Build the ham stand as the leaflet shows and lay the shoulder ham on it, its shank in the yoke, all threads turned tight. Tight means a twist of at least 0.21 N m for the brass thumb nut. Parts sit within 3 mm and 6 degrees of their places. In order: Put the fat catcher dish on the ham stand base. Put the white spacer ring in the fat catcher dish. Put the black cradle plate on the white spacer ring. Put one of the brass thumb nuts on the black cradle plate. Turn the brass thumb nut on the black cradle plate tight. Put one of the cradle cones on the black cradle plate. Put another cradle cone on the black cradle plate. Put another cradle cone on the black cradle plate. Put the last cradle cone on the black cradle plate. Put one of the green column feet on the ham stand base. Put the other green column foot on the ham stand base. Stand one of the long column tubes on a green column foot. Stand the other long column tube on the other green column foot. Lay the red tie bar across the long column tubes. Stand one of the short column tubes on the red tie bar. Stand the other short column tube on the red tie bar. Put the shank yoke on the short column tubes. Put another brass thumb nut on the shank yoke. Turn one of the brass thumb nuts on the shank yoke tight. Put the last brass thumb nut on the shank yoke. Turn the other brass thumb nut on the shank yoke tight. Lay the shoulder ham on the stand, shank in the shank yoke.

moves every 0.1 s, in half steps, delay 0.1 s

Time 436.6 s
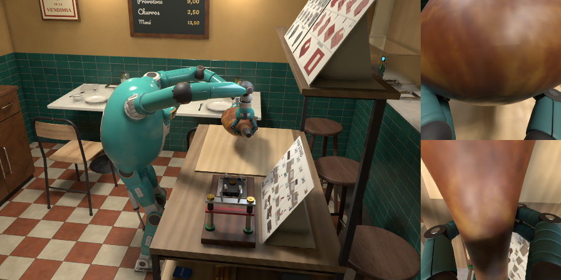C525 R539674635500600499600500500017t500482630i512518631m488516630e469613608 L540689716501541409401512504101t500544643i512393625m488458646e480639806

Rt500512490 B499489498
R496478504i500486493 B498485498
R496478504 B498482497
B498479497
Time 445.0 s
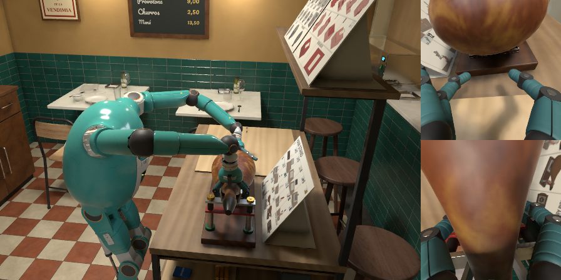C525 R520692524507600501599493489088t500447645i512552646m488552647e447619497 L530705622495543410403519514093t500538643i512397629m488458647e473648705

R500494500 L493478520
R500478500 L491476520
R500458500e496478506 L491472518
R500446500 L491472516
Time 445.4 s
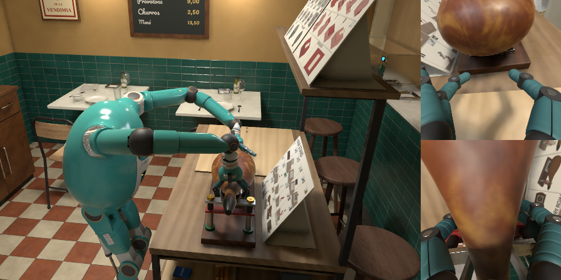C525 R520688524507600501599493489088t500447645i512552646m488552647e446617497 L528700626495543410403519514093t500538643i512397629m488458647e471645709

R500440500 L491472516
R500428500 L489474517
R496418502 L489472517
R482418503 L491472518
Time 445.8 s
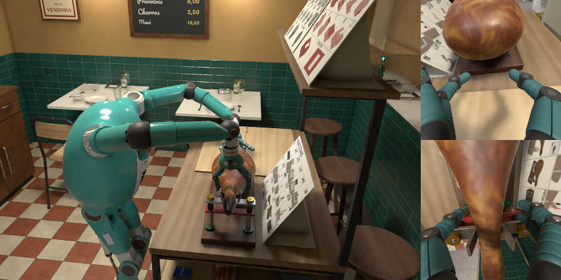C525 R519673524507600501599493489088t500447645i512552646m488552647e445612499 L526695630495543410403519514093t500538643i512397629m488458647e468641713

R468424504 L491474516
R466444504 L491480514
R470462502e476480493 L493484510
R484482503e484486497 L498490506
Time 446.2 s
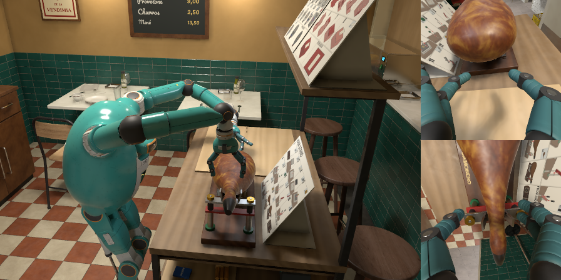C525 R513661524507600501599493489088t500447645i512552646m488552647e439607497 L524691632495543410403519514093t500538643i512397629m488458647e466638716

L500494502
R500502500
hold
hold
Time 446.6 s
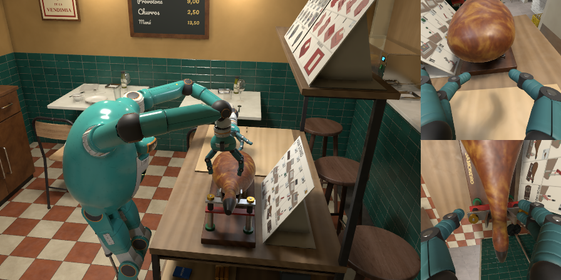C525 R512660525507600501599493489088t500447645i512552646m488552647e438607497 L524690633495543410403519514093t500538643i512397629m488458647e466637716

hold
L498498500
L496498500
hold
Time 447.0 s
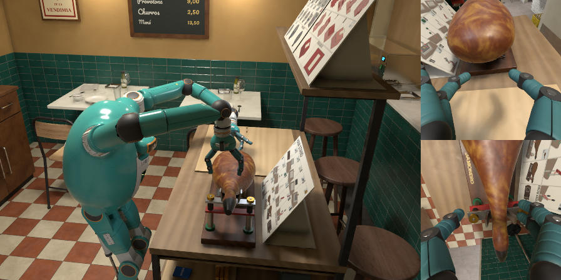C525 R512660525507600501599493489088t500447645i512552646m488552647e438607497 L524690633495543410403519514093t500538643i512397629m488458647e466637716

hold
hold
hold
hold
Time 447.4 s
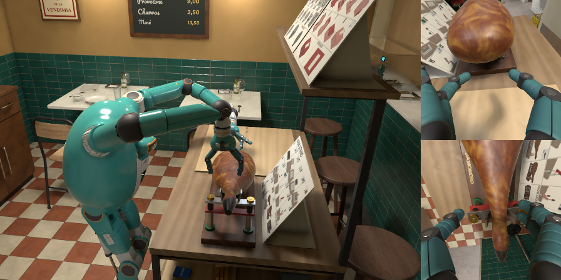C525 R512660525507600501599493489088t500447645i512552646m488552647e438607497 L524690633495543410403519514094t500538643i512397629m488458647e466637716

hold
hold
hold
hold
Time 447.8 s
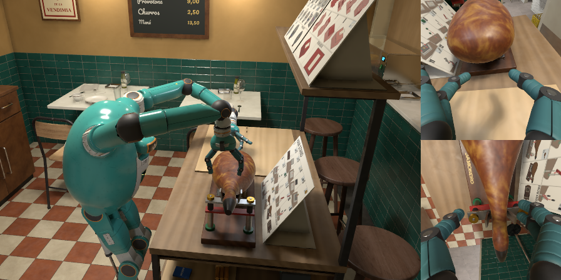C525 R512660525507600501599493489088t500447645i512552646m488552647e438607497 L524690633495543410403519514094t500538643i512397628m488458647e466637716

done
